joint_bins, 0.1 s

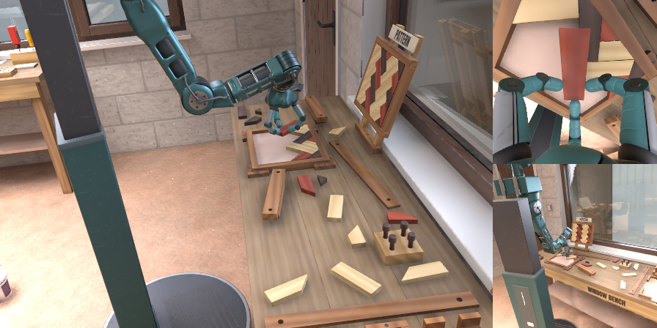R joints 10 14 93 41 -105 99, 462 -1 872, -1 -1 -100, -13 -99 1, 36, tips 0 -29 137, 22 13 137, -21 12 136. Torso joints 748. Base. Camera -100 -1170 1479, 30 82 -48, 92 -39 -10

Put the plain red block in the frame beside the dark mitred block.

127 129 123 127 130 124 36 128 128 128 128 128 128 128 128 128 128 128 128 128
